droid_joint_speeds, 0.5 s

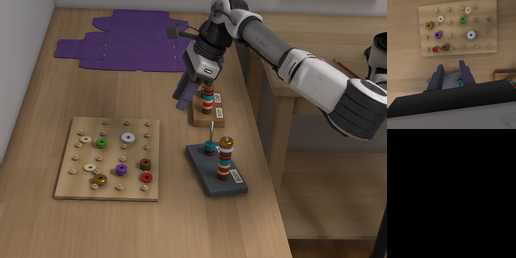R joints -74 105 72 119 90 87 -66, 712 102 172, 39 12 -91, 31 -95 1, 35. Torso joints 580. Base. Camera 570 1344 866, 7 -85 -52, -99 -12 6

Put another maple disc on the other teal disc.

[0.27, -0.18, 0.20, -0.67, 0.14, -0.20, 0.76, 0.68, -0.001, 0.000, 0.000, 0.000]
